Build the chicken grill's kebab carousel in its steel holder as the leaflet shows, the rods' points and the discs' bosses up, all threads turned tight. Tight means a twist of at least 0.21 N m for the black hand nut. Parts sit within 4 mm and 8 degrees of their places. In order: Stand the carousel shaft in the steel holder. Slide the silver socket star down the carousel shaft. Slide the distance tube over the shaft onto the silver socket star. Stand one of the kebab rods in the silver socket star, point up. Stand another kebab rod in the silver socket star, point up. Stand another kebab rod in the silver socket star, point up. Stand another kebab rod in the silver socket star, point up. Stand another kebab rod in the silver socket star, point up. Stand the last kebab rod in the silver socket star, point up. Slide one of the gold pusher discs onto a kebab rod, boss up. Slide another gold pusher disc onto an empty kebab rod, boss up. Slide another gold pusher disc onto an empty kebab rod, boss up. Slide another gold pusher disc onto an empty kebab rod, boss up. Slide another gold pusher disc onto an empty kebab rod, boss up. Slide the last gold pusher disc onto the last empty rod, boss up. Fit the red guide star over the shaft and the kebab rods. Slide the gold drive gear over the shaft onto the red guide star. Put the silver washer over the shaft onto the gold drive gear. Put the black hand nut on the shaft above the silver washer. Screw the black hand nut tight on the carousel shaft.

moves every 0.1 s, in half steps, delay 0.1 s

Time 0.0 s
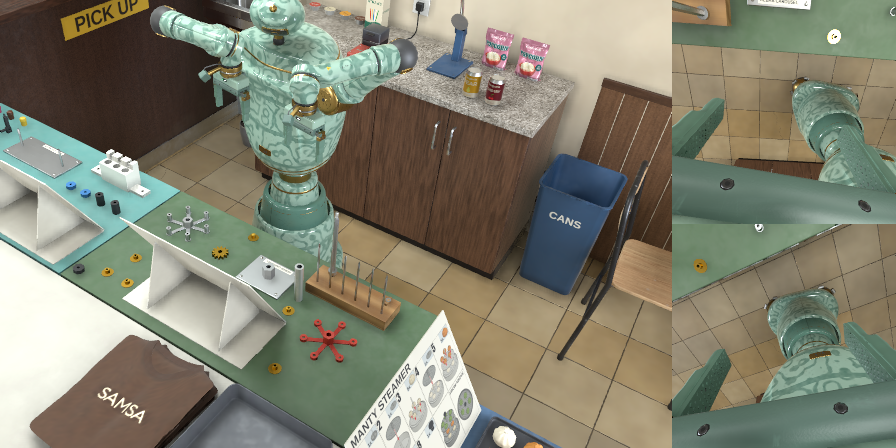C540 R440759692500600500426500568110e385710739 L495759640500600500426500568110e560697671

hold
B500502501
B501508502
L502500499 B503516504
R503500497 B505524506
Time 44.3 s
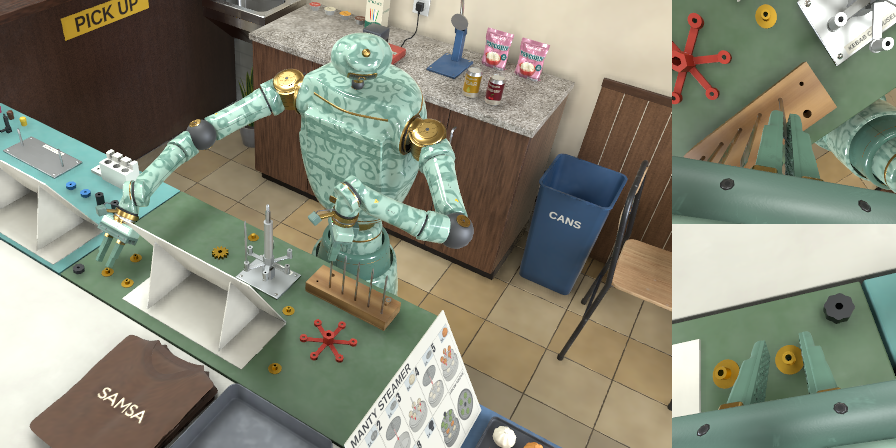C540 R357828592461571441417500555030e416777686 L517803581482598498489500599005e596771575

L474412518
L448418534
L426432547e416448490
L416450554e401458498
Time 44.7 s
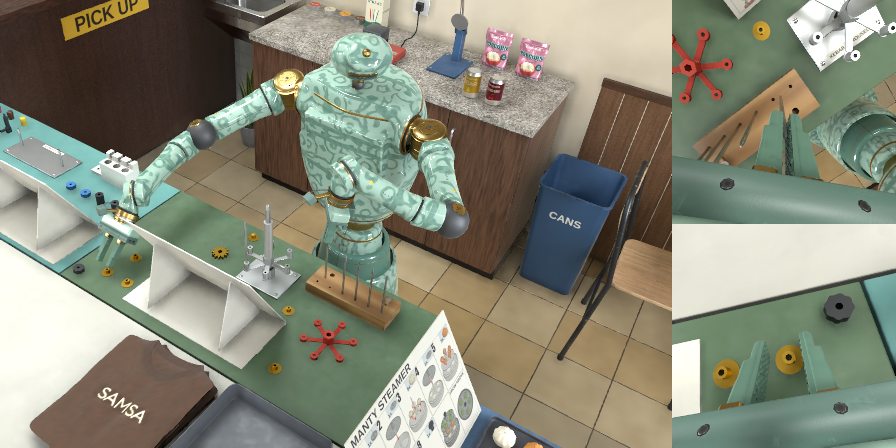C540 R357828592461571441417500555030e416777686 L512788584482598498489500599005e589758572

L411466560e397468506
L408474561e396472514
L405482558e398478522
L403490554e400484530
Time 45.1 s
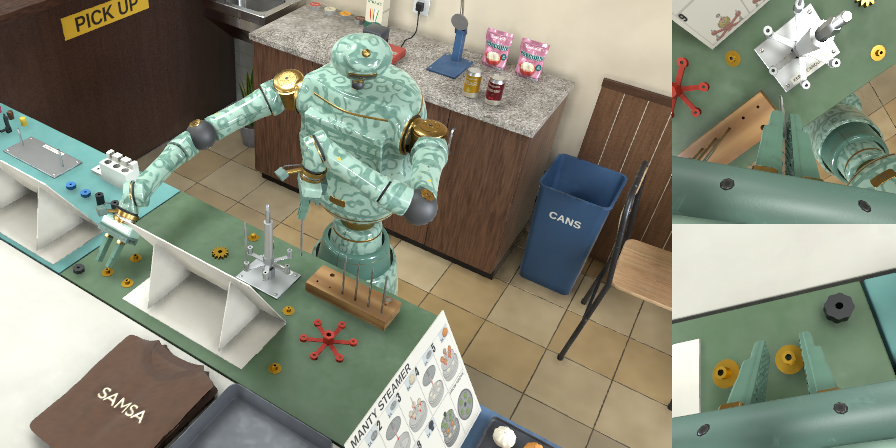C540 R357828592461571441417500555030e416777686 L496780595483598498489500599005e567750573

L400496549501500502500e399492539
L397498541e401498546
L396504516501500502500e410506550
L404508493e421514551
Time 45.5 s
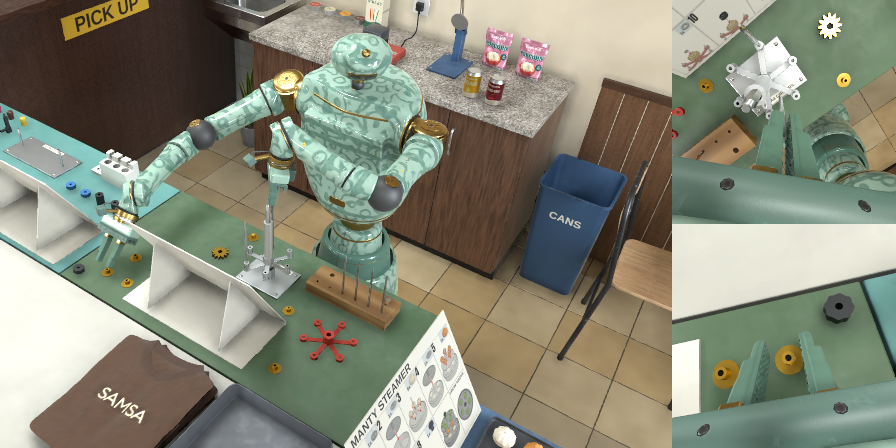C540 R357828592461571441417500555030e416777686 L473778607483599498489500599005e546747582

L442506488501500502500
L479502494
hold
hold
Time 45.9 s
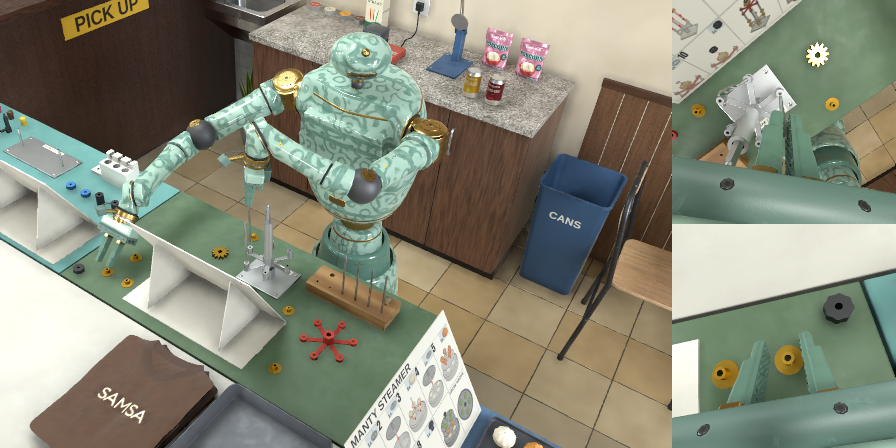C540 R357828592461571441417500555030e416777685 L459779606483599498489500599005e535748589

L499520498
L498540499
L500548500
L502546501
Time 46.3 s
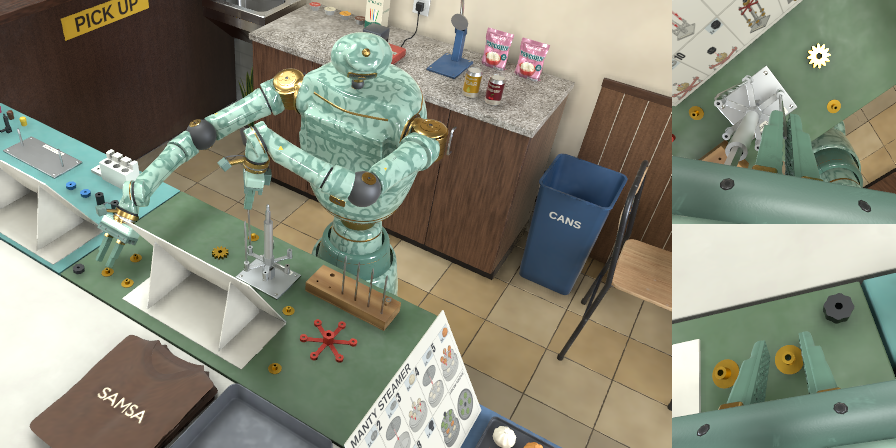C540 R357828592461571441417500555030e416777686 L459782606483598499489499599005e535752589

L502530501
hold
hold
hold
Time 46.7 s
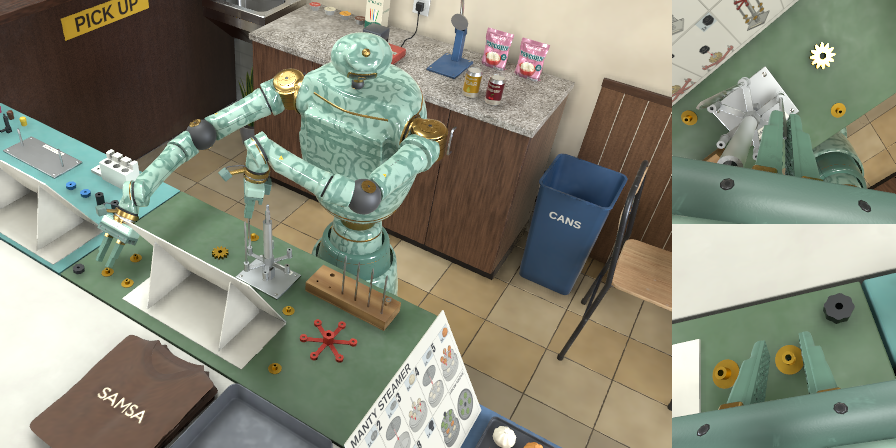C540 R357828592461571441417500555030e416777686 L459789606482598499489499599005e536756589

L500500500499500498500
L500500500499500498515
hold
L502498501
